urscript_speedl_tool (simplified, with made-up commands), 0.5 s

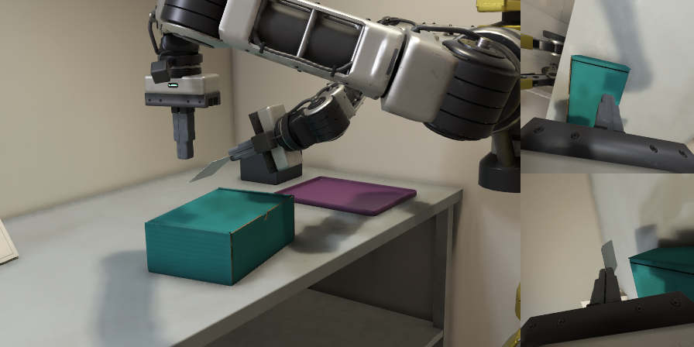R -49 250 1239, -74 37 56, 31 93 -20, 0. L -125 210 1069, 0 100 0, -89 0 45, 0. Base. Camera 406, -1 23 97, 100 3 0

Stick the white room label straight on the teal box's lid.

right: speedl(in_tool([-0.170, 0.083, -0.158, 0.20, -0.24, -0.05]), a=5)
right: rq_move(255)
left: speedl(in_tool([0.000, 0.000, 0.000, 0.00, 0.00, 0.00]), a=5)
left: rq_move(255)
set_base([0.000, 0.000, 0.000])
